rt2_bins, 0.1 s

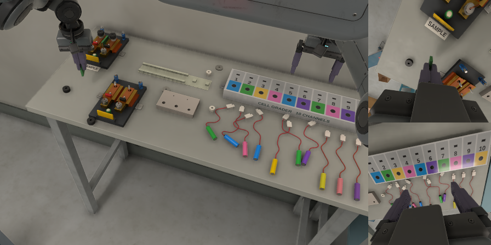R 367 -154 185, 0 0 -100, 0 -100 0, 94. L 261 538 83, 0 1 -100, 39 -92 0, 5. Base. Camera -435 -39 819, 61 20 -77, 33 -94 2

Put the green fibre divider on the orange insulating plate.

0 128 128 128 128 128 128 0 125 111 131 128 128 118 255 128 128 128
